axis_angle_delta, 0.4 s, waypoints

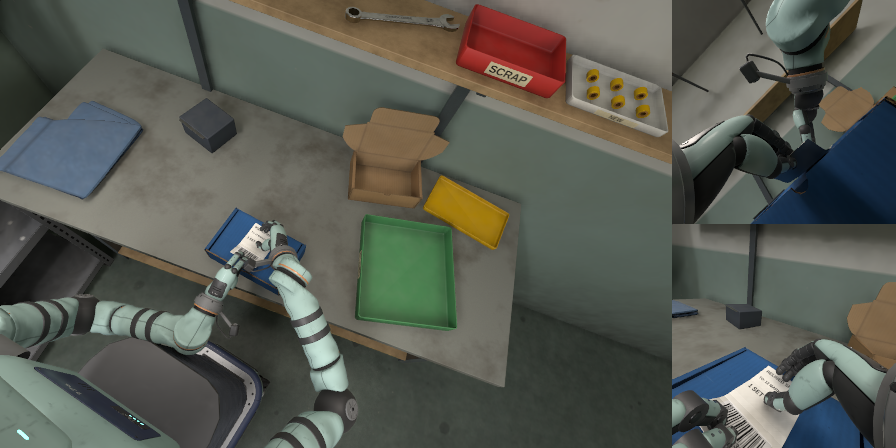R 521 12 936, -4 60 -80, 96 26 14, 26, tips 13 20 105, 18 59 105, 4 59 105. L 444 11 944, 88 9 -47, -47 -5 -88, 0, tips 12 -36 104, 18 -43 104, 4 -45 105. Base. Camera 277 -215 1757, 42 9 -90, 49 -86 15

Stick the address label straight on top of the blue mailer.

right position: 0.0 0.1 -0.8; rotation: -0.63 -0.17 -0.76 0.1; gripper: 2.7; thumb: 0.0 -0.1 0.0; index: 0.0 0.0 0.0; middle: 0.0 0.0 0.0
left position: -0.1 -0.1 0.0; gripper: 0.0; thumb: 0.0 0.1 0.0; index: 0.0 -0.1 0.0; middle: 0.0 -0.2 0.0
base: 0.0 0.0 0.0
